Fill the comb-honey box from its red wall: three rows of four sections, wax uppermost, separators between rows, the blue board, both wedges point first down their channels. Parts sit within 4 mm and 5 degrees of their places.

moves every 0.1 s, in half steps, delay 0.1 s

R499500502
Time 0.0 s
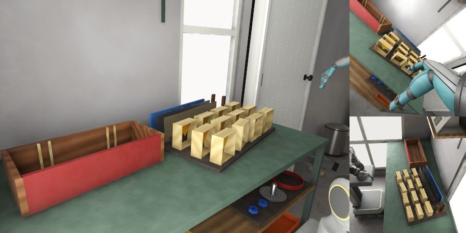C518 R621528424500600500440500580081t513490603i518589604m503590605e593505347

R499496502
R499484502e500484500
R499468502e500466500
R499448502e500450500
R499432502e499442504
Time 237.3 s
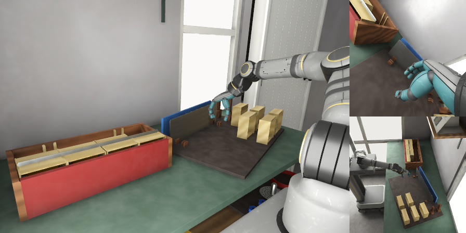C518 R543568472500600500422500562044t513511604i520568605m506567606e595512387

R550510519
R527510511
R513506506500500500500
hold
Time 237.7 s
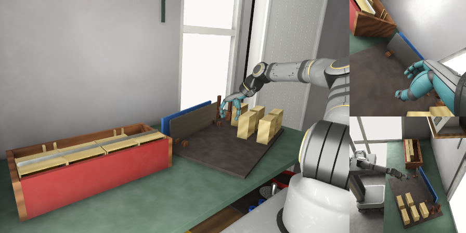C518 R553569476499600501420498560044t513511604i520568605m506567606e598516387

R500500500
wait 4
R497500501
hold
hold
B501497500
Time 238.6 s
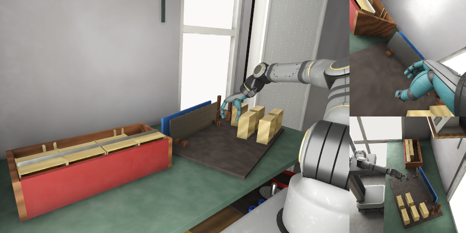C518 R553569476499600501420499560044t513511604i520568605m506567606e598516388

B502487500
B505472501
B507458502
R504502505 B510447502
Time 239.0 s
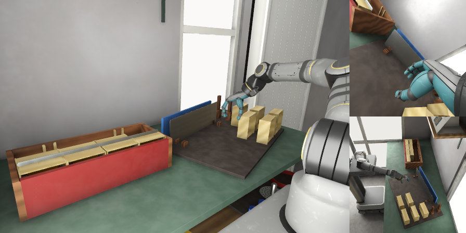C518 R559569483499600501420499560044t513511604i520568605m506567606e604517395

R501500503 B511440502
B511438502
B510440502
B510446502
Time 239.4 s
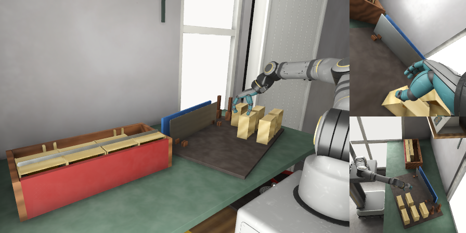C518 R575569502499600501420499560044t513511604i520568605m506567606e621516413

B508455501
B506469501
B503484500
hold
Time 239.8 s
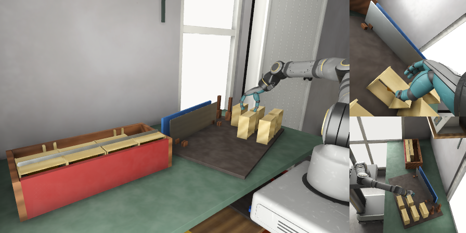C518 R584570513499600500420499559044t513511604i520568605m506567606e629516423

hold
hold
hold
hold
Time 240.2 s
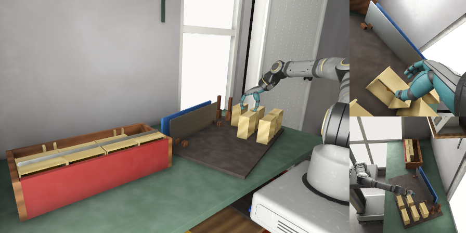C518 R584569512499600501420499559044t513511604i520568605m506567606e630516424

hold
R498514499t500499500m500501500
R496528499t500495500i500505500m500505500
R496538499
R497536501
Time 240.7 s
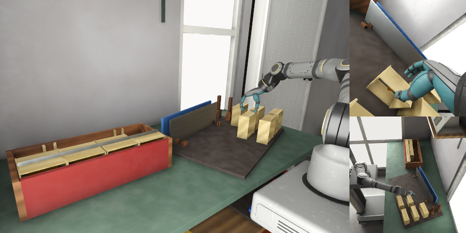C518 R584572512499600501420499560049t513509604i520570605m506570606e630517424

R498526499
hold
hold
R500502500
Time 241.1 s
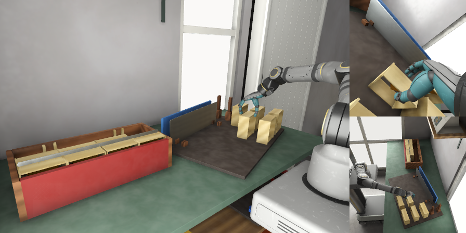C518 R584575512499600501420499560053t513506604i520572605m506572606e630518425

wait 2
Rt500506500i500494500m500495500
hold
Ri500494500m500495500
Rt500505500i500495500m500495500
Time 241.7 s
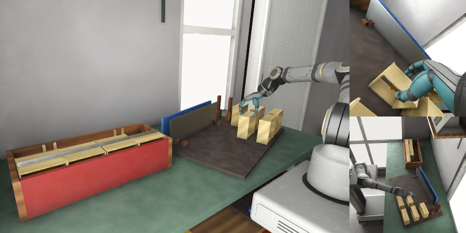C518 R584576512499600501420499560046t513510605i520568605m506569606e630519425

Rt500501500i500499500m500498499
Rt500504500i499498500m500498499
Rt500507499i499498500m500497499
hold
